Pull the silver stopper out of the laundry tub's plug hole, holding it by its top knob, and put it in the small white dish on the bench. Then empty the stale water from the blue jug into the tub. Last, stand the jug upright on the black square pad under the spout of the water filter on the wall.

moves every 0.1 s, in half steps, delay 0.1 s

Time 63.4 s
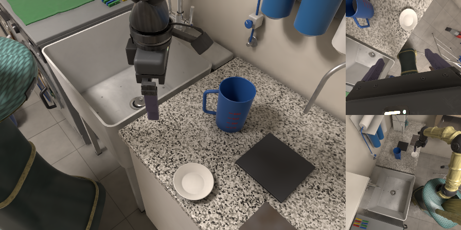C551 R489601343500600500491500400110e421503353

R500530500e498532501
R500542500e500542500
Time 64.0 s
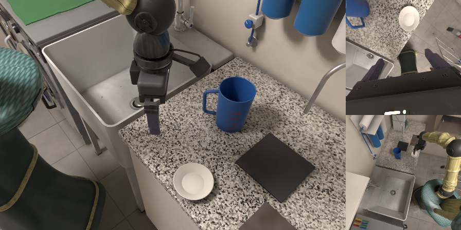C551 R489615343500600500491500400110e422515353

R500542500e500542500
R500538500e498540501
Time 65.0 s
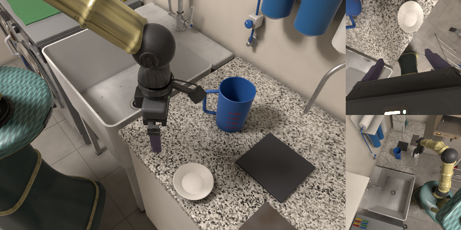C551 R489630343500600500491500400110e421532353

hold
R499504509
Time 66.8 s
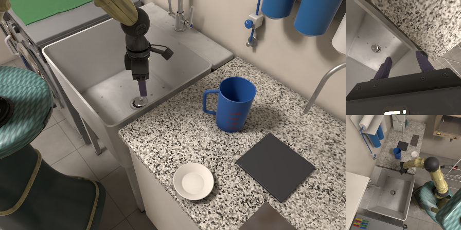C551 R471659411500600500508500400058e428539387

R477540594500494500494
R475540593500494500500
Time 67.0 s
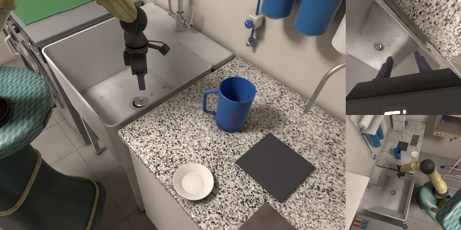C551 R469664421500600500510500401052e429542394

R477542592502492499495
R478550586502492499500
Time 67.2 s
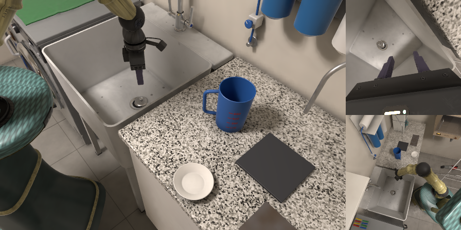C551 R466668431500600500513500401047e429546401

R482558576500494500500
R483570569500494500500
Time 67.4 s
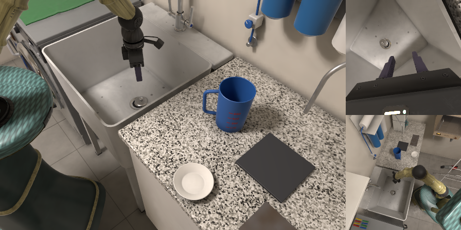C551 R464675439500600500516500401047e430551408

R485578562500492500500
R487586555502492499500
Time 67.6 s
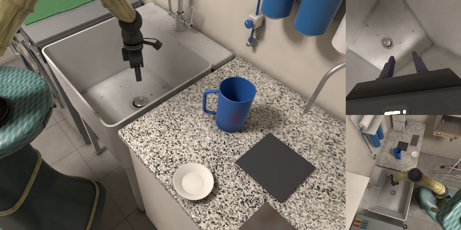C551 R462683446500600499518499402047e432558415

R488590551502494499500
R487592549500494500500
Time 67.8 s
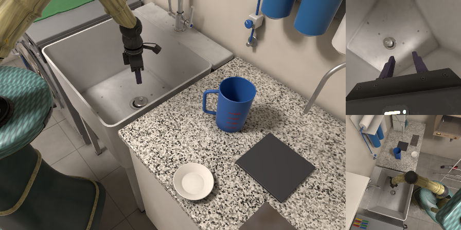C551 R460693452500600500521500402047e434567421

R487592549500492500500
R487592549502492499500
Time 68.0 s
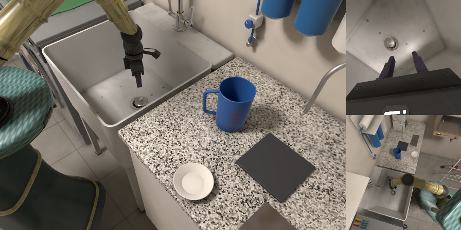C551 R459703457499600499524499403047e434576427

R489590548502494499500
R489588548499494498500
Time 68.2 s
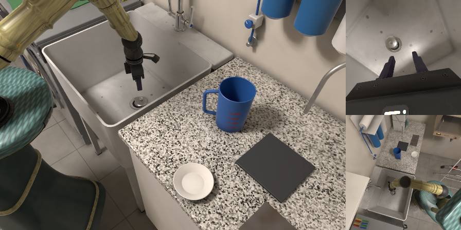C551 R458713462500600500526500403047e434586432

R488584546499494498500
R490576539502496499500
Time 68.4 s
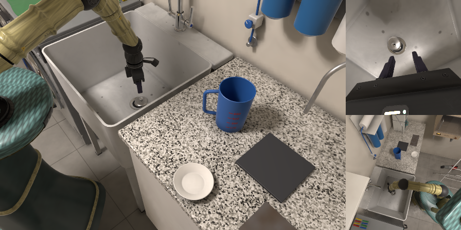C551 R456723467500600499528499404047e433595437

R493566534502498499500
R493552528502498499500
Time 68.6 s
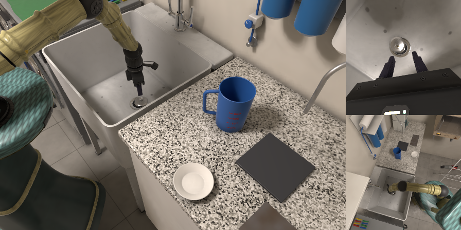C551 R455730471500600500529500404047e432603439

R494538521
R498524513
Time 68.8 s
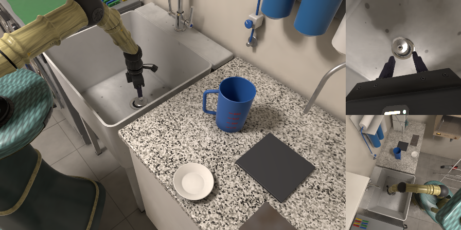C551 R455735473500600500530500404047e432608440

R499514509
hold
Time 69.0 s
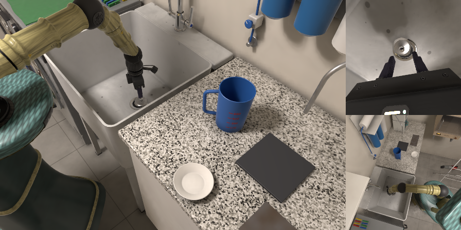C551 R455737474500600500530500404047e431610440

hold
hold
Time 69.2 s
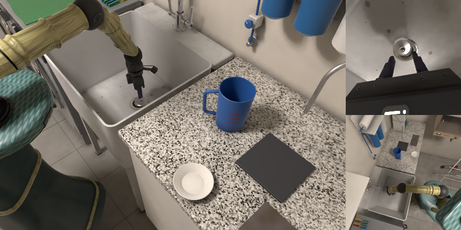C551 R455737474500600500530500404047e431611440

R500500500
hold
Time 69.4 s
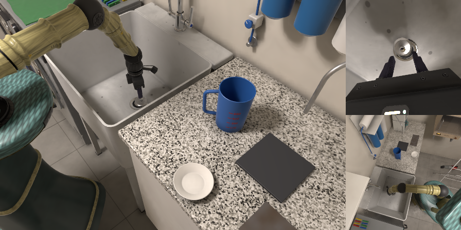C551 R455737475500600500530500404047e431611440

R500506500
R503514501
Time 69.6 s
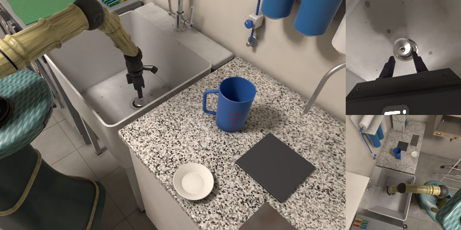C551 R455737475500600500530500404047e431611440

R505526502
R506534504
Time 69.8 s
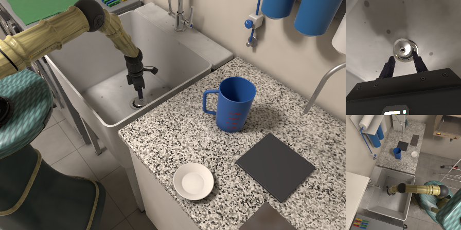C551 R455740475500600500530500404047e431614440

R503536503
R503534501
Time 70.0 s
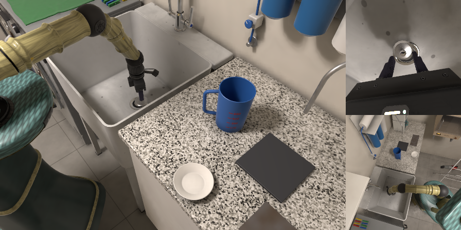C551 R456744475500600500530500404047e431619440

R500530500
R500526500
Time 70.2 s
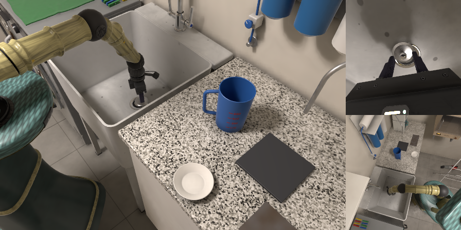C551 R456747475500600500530500404047e431622440

R500520500
R500512500
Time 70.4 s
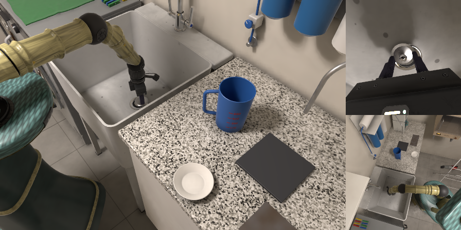C551 R456750475500600500530500404047e431625440

hold
hold
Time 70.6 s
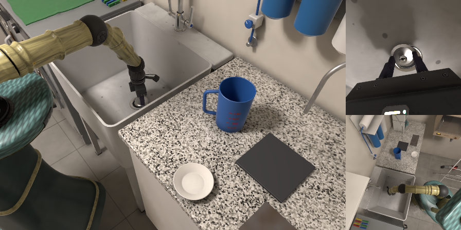C551 R456751475500600500530500404047e431626440

hold
R500500500500500500460
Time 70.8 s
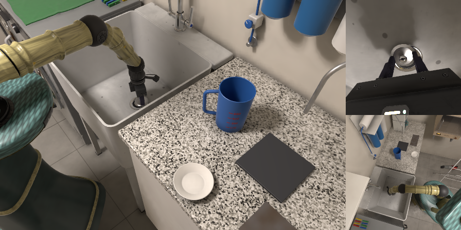C551 R456751475500600500530500404047e431626440

R500500500500500500460
R500500500500500500465
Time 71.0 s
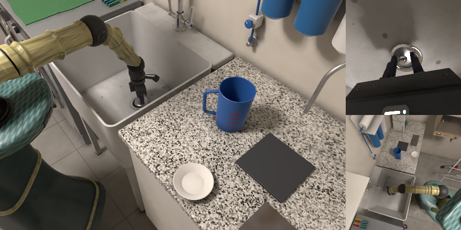C551 R456751475500600500530500404019e431626440

hold
R500496500
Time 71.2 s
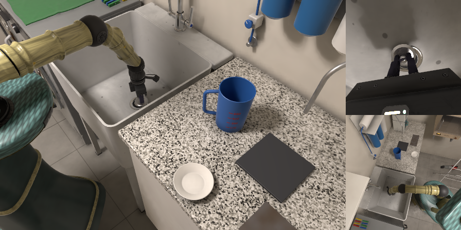C551 R456751475500600500530500404019e431626440

R500492500
R500484500
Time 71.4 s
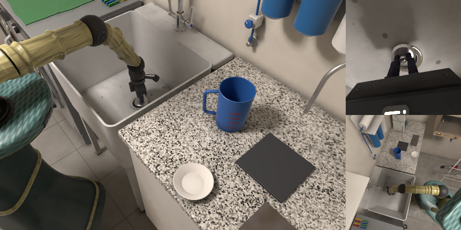C551 R456750475500600500530500404019e431625440

R501474497
R502458495500498500500
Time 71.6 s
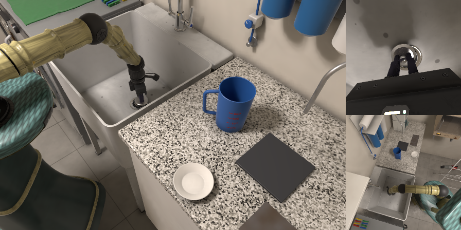C551 R456748475500600500530500404019e431622440

R503442490500496500500
R503426484498496501500
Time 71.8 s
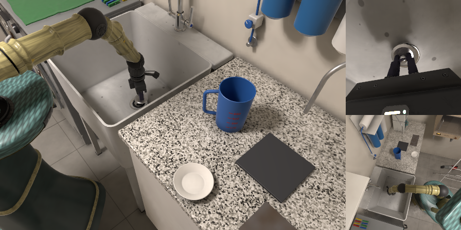C551 R456742474500600500531500405019e432616440

R504414473498494501500
R506410462500492500500
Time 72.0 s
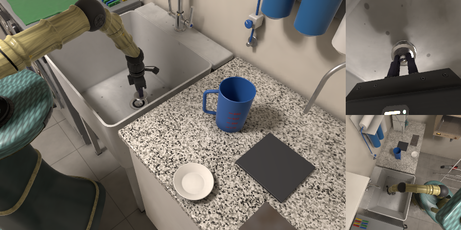C551 R457732472500600500533500406019e433606439

R507408453500492500500
R507408445498492501500
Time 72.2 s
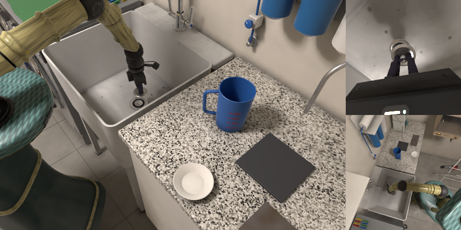C551 R458723467501600500536500407019e434595435

R507412439498492501500
R506414437500492500500e515412444
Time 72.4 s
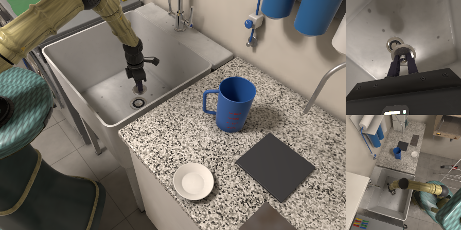C551 R458713460501600500539500408019e435584431

R505414435501492502500e511414439
R507412434498492501500e502414438
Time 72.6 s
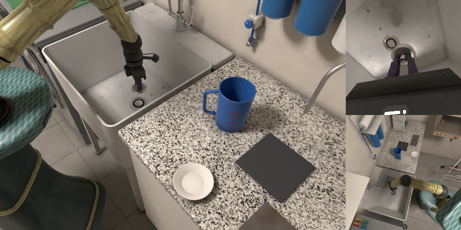C551 R459704453500600500541500409019e436575424

R505414435498492501500e498418437
R505414435500492500500
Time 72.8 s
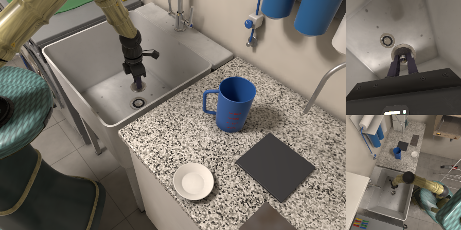C551 R460694446500600500544500410019e436566417

R507414434500492500500
R507414434498492501500
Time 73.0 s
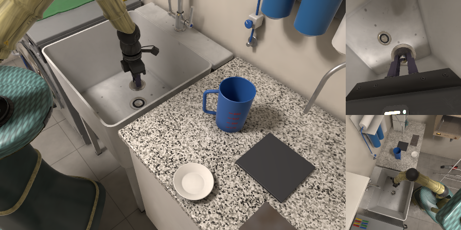C551 R461685439501600500547500412019e435557410

R507416434498492501500
R510422431500494500500
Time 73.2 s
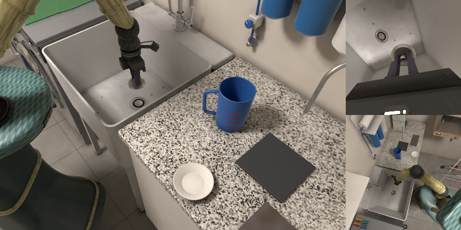C551 R462676432501600500550500413019e433549402

R515434427501494502500
R522448423499492503500
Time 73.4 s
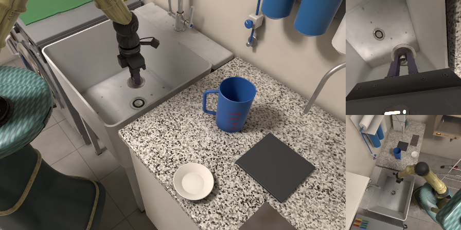C551 R463668424500600500551500414019e431544394

R530462416498492501500
R537476411500492500500
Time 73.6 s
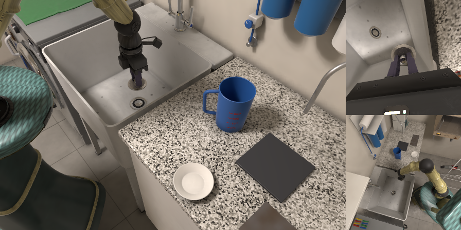C551 R467664415500600500554500416019e431541386

R542486407500492500500
R547492404500492500500
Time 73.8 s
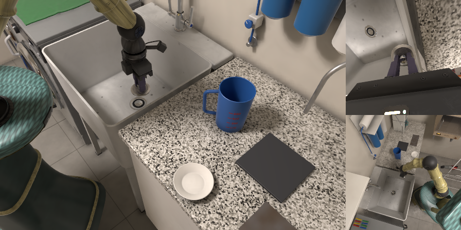C551 R471662406500600500557500418019e432540379

R547496404499492498500
R547496402499492498500
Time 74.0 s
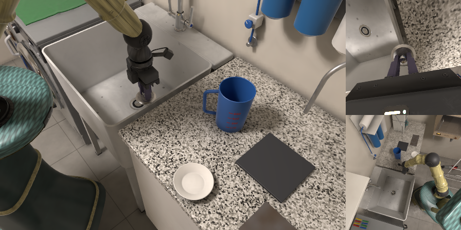C551 R476662395500600500559500419019e434541371

R547496404500492500500
R547496404498492501500
